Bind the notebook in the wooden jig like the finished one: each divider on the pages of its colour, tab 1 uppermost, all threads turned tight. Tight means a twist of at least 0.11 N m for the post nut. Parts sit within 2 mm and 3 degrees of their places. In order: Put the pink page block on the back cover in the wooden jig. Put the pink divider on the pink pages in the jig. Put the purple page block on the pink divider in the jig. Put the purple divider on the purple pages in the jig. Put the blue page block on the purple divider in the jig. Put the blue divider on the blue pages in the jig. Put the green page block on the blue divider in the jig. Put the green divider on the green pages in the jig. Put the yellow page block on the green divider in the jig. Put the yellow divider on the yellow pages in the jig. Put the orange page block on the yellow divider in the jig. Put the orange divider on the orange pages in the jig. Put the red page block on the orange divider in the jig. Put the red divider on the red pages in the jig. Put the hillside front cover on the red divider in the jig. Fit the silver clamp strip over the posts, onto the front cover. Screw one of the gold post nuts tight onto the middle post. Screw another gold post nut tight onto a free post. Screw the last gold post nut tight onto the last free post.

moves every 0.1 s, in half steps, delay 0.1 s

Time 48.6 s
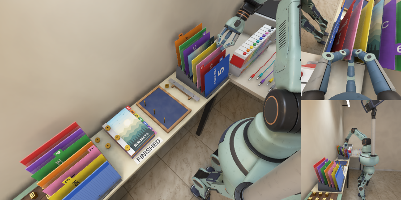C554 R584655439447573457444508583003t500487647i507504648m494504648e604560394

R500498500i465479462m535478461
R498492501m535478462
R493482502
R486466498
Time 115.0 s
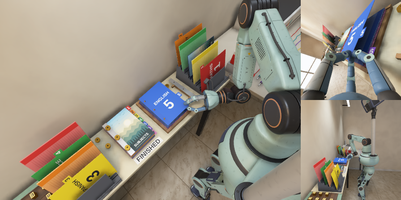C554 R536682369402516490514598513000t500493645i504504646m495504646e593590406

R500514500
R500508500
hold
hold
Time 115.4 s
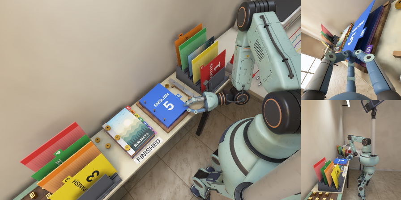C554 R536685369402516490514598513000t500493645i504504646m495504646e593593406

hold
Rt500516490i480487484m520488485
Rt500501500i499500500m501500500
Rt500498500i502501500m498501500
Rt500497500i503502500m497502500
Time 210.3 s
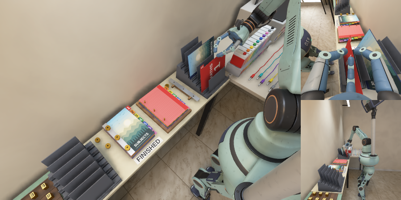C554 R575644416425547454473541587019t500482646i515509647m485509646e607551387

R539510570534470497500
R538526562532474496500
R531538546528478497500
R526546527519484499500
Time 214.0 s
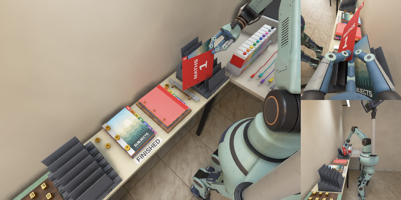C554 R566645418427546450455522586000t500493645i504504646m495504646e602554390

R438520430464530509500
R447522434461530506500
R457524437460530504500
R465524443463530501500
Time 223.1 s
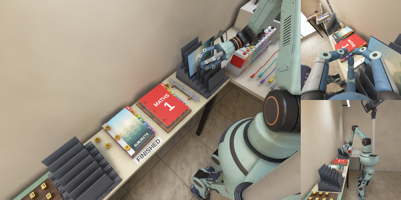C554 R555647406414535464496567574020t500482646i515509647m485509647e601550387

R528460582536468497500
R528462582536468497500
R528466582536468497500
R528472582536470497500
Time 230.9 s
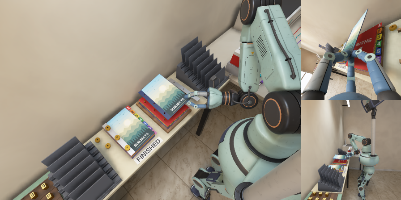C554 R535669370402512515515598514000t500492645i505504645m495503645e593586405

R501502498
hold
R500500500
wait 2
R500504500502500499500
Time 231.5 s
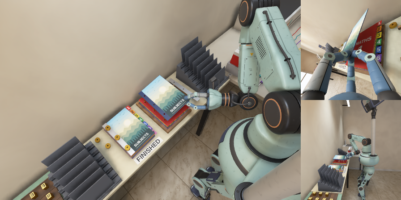C554 R535670369402513514515598514000t500492645i505504645m495503645e593588405

R498510499507498498500
R496516499509496496500
R496520499511496497500
R498516499509496496500
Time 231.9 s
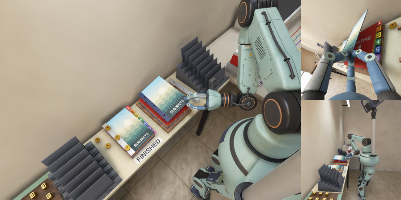C554 R535672369402514513516597518000t500492645i505504645m495503645e592589406

R500510500507496496500
R500506500
hold
hold
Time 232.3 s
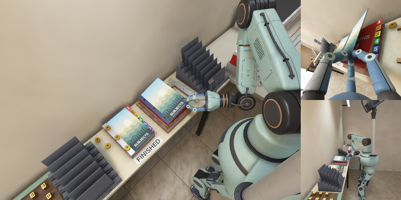C554 R535675369402515512518595524000t500492645i505504645m495503645e591590406

hold
R500500500498502501500
hold
R500498500496500501500
hold
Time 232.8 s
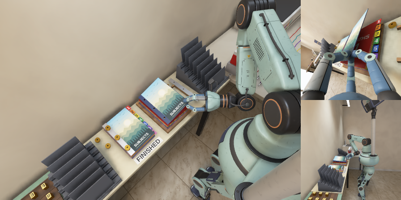C554 R534675369402515512518596523000t500492645i505504645m495503645e591591406

hold
hold
hold
R499504502
R499508502
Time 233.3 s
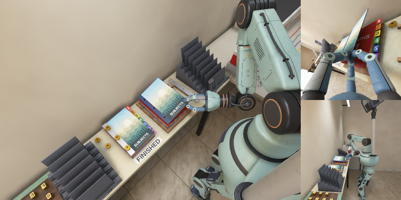C554 R534675369402515512518596521000t500492645i505504645m495503645e591590406

R500510500
R500510500
R500512500
R500512500
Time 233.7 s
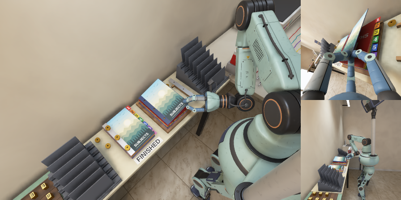C554 R534677369402515512518596521000t500492645i505504645m495503645e591592406

R500510500
R500508500
hold
hold
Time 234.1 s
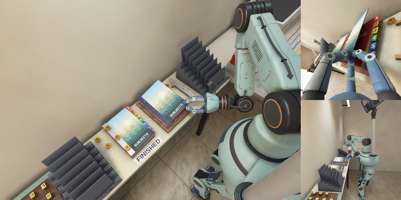C554 R534679369402515512518596521000t500492645i505504645m495503645e591595407

hold
Rt500516491i481488485m520488485
Rt500501500i499500500m501500500
Rt500498500i502501500m498501500
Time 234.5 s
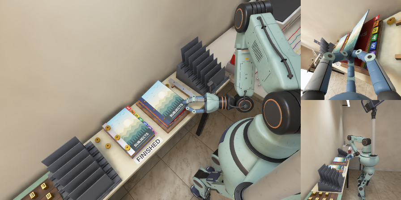C554 R534679369402515512518596521000t500491646i505504645m495503645e591595407

Rt500497499i503502500m497502500
R500502500t500490499i510505500m491505500
Rt500483500i514507501m486507501
Rt500488501i513506501
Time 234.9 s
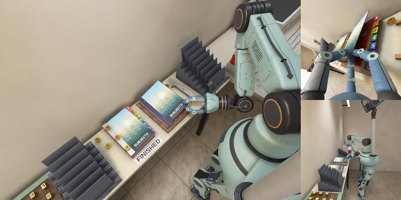C554 R534679369402515512517596521014t500483645i511508646m489507646e591595407

Rt500495501
hold
Rm498501500
hold
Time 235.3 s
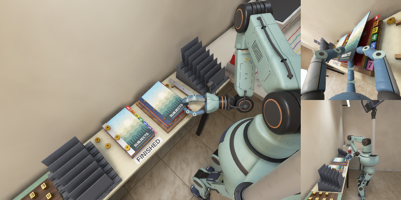C554 R534679369402515512517596521034t500475646i521513647m479512647e591595407

R501498498498498499500
R503498497498496499500
R503498495499494498500
R504498493499492498500
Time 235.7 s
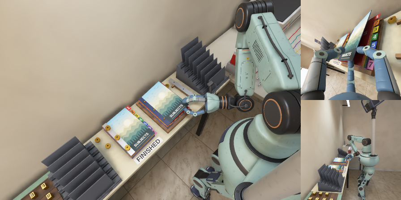C554 R535679369402516510518596521035t500475647i522513647m478513647e592594406

R504498493498492499500
R503500495500492500500
R503500495501492498500
R503498495499492498500i499499500
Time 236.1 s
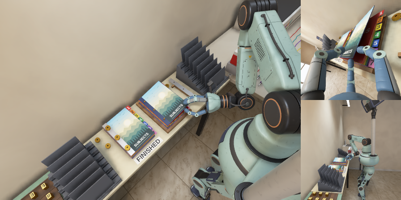C554 R536679367401517505517596521035t500475647i523513647m478513647e593592406

R502498494498492499500
R502498494498492499500
R503498495498492499500
R503500497499494498500
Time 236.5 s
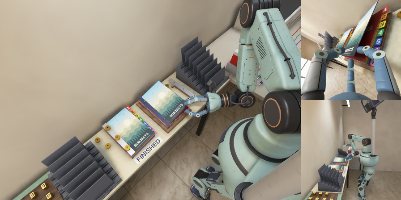C554 R536678365402518498517596521035t500475647i522513647m478513647e594590406

R500500500501496498500
R498498501500498500500
R497500503
R502500509
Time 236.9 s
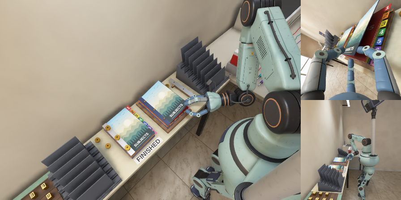C554 R536678365402518495517596521035t500475647i522513647m478513647e594588405

R513500514
R521500516
R519500513
R513500507
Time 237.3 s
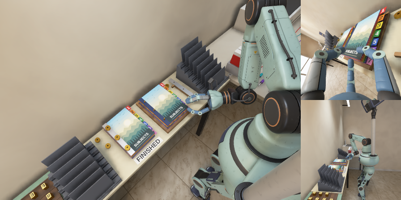C554 R539678368402518495517596521035t500475647i522512647m478513647e598587405

R505500503
hold
hold
R500494500501498498500t500494500i505503500m495503500
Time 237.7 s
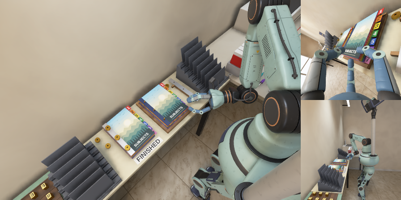C554 R540678369402518495517596521035t500475647i522512647m478513647e600586405

R499486502501498496500t500482500i515509500m485509500
R497480505503498490500t500481500i517510500m483510500
R496476514504496485500
R495474519509492475500
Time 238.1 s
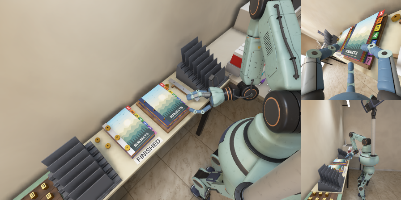C554 R540675370403523494522595523068t500457647i536521647m464521647e599580403

R493478525511488468500
R492486529512488462500
R491494533513488458500
R490498537514486456500
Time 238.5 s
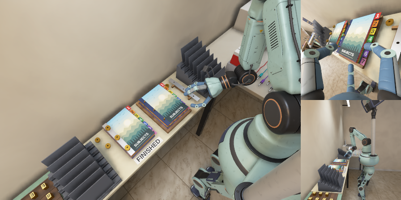C554 R539672375413548489542585533075t500454647i539523647m460523647e591558394

R490502539513486458500
R490506539513488458500
R492508539514488456500
R492508539514486456500
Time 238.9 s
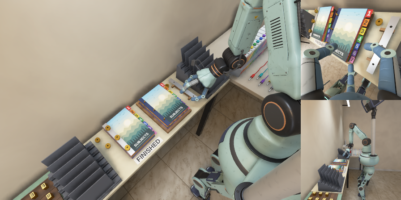C554 R537674383434574487562564546076t500454647i539523647m460523647e580543380

R490510539514486456500
R490512539513488458500
R492512539513488458500
R492514537513488458500
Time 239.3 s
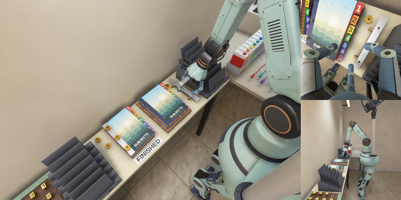C554 R536677391458590489572540557076t500454647i539523647m460523647e571537371

R493518535513488460500
R494520531511490466500
R496520530510492470500
R501518521509494475500
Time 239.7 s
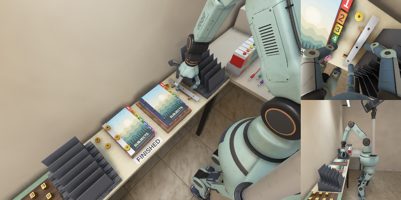C554 R536680399487599495574513566076t500454647i539523647m460523647e562539369

R502514515507496483500
R502508507
hold
R502500501501500498500
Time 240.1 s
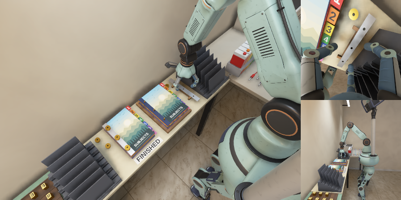C554 R536684403499600500572501569076t500454647i539523647m460523647e557543370

R500500500
hold
hold
R502508501
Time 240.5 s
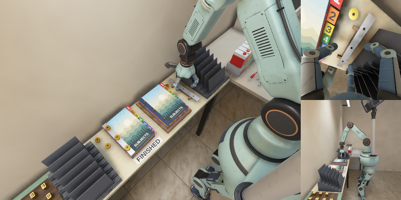C554 R536684403500600500572500569076t500454647i539523647m460523647e557543370

R502518501
R502528501
R502534501500498500500
R502534501
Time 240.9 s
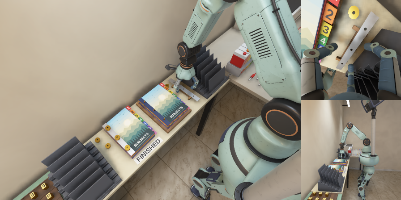C554 R536687403500600500572500569076t500454647i539523647m460523647e556545372

R500530500
R500522500
R500512500
R500506500
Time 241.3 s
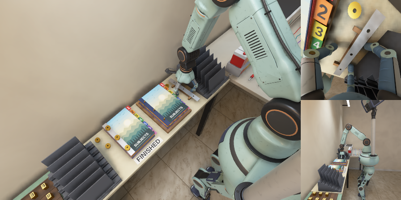C554 R536694403500600500572500570076t500454647i539523647m460523647e554550375

hold
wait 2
Rt500505500i496497500m504497500
hold
Rt500505500i495497500m505498500
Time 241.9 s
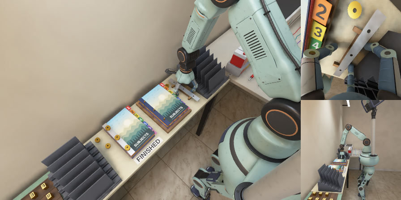C554 R536694403500600500572500570074t500455647i539522647m461523647e553550376

Rt500505500i495498500m505498500
Rt500505500i495498500m505498500
Rt500505500i495497500m505497500
Rt500505500i495497500m505497500
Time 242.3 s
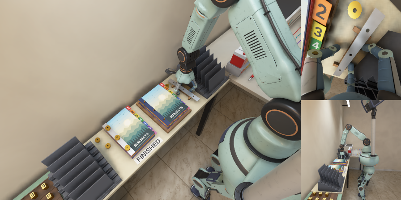C554 R536694403500600500572500570061t500462647i533519647m467520647e553550376

Rt500505500i495497500m505497500
Rt500505500i495497500m505497500
Rt500505500i495497500m505497500
Rt500505500i495497500m505497500
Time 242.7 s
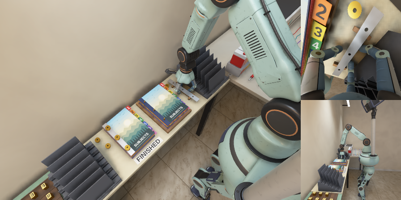C554 R536694403500600500572500570047t500469647i527516647m472516647e553550376

Rt500505500i495497500m505497500
Rt500505500i495497500m505497500
Rt500505500i495497500m505497500
Rt500501500i499499500m505497500
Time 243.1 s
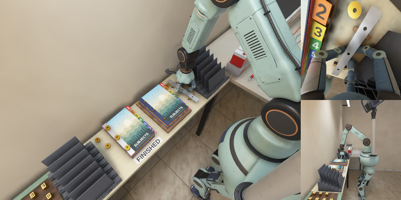C554 R536694403500600500572500570035t500475647i522513647m478513647e553550376

Rt500500499m505496499
Rm506496499
Rm506496499
Rt500505499i495497498m503497498
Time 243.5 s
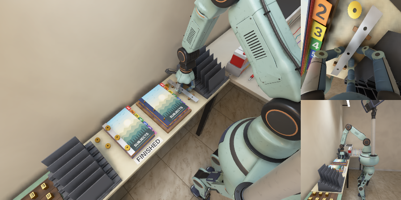C554 R536694403500600500572500570031t500474647i521512647m483511647e553550376

hold
Rm500498499
Ri499497499m501497499
hold
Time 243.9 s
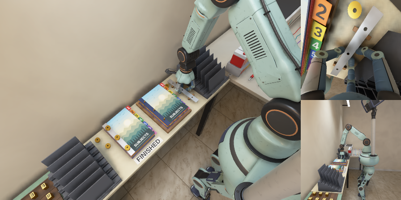C554 R536694403500600500572500570028t500475647i518512646m484511647e553550376

hold
R500496500
R500490500
R499480498
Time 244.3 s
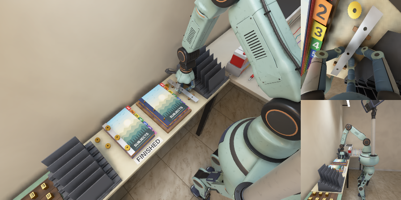C554 R536694403500600500572500570028t500474647i518511646m484511647e554550375

R497470495
R493458494m500496499
R490450491
R480450480
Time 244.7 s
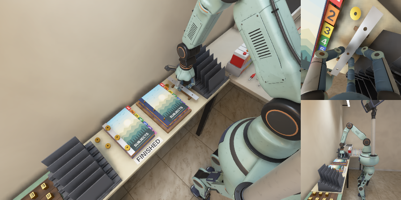C554 R535686402500600500572500570028t500474647i518511646m484510647e555545372

R470456471
R459464460
R449474451
R441486443499502502500
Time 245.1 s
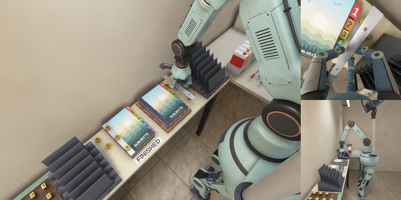C554 R528677395500600500572500570028t500474647i518511646m483510646e555538363

R435492440
R435498440
R435500440498500499500
R439506442
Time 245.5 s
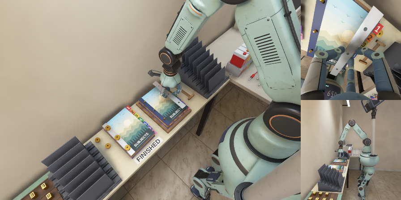C554 R514676382500600501572500569028t500474647i518511646m483510646e549537355

R445508448
R457510458
R467510469
R476508479
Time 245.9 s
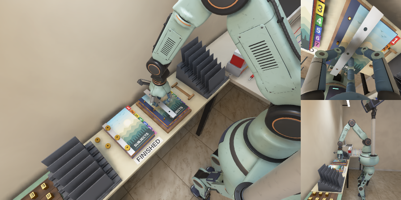C554 R504678371501600500572499569028t500474647i518511646m483510646e542539350

R485504486
R493502494
hold
hold
